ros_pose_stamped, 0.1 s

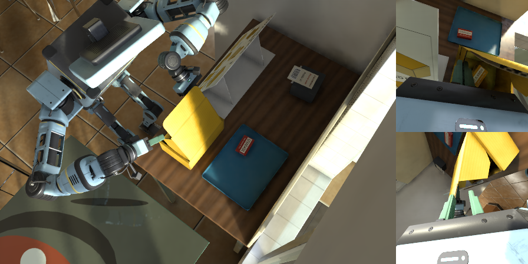R 499 -142 1092, 15 84 -52, -54 -37 -75, 32. L 506 108 1024, 69 1 -72, 5 -100 3, 2. Base. Camera 956 -380 2269, -28 27 -92, 79 61 -6
right_pose: {position: {x: 0.4989, y: -0.1417, z: 1.0918}, orientation: {x: -0.823, y: 0.286, z: 0.076, w: 0.485}}
right_gripper: {position: 0.0319}
left_pose: {position: {x: 0.5059, y: 0.1083, z: 1.0241}, orientation: {x: 0.928, y: 0.027, z: 0.371, w: 0.005}}
left_gripper: {position: 0.0019}
base: {forward: 0.0000, left: 0.0000, turn_left: 0.000}

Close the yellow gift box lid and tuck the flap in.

right_pose: {position: {x: 0.5044, y: -0.1384, z: 1.0986}, orientation: {x: -0.750, y: 0.322, z: 0.186, w: 0.547}}
left_pose: {position: {x: 0.5064, y: 0.1083, z: 1.0216}, orientation: {x: 0.931, y: 0.026, z: 0.363, w: 0.004}}
left_gripper: {position: 0.0000}
base: {forward: 0.0001, left: 0.0001, turn_left: 0.000}
